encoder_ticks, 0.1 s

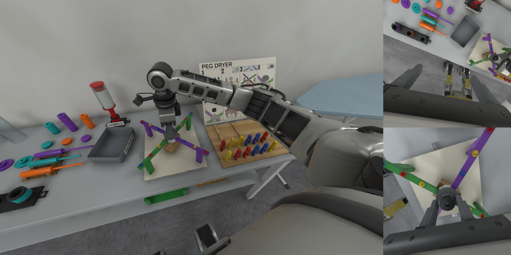R joints 70 26 -67 94 72 -104 164, 459 -96 121, 0 0 -100, 98 -21 0, 41. L joints 142 37 -116 79 -52 106 -142, 437 230 425, 0 0 -100, 0 -100 0, 110. Torso joints 379. Base. Head -24 45. Camera 114 -33 475, 65 -29 -71, -41 -91 0
2840,2343,1285,3120,2867,863,3916,41,3662,2464,726,2944,1454,3250,430,110,379,0,0,2048,1775,2559

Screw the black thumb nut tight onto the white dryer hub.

2841,2343,1285,3120,2868,863,3909,41,3662,2464,726,2944,1454,3250,430,110,379,0,0,2048,1775,2559
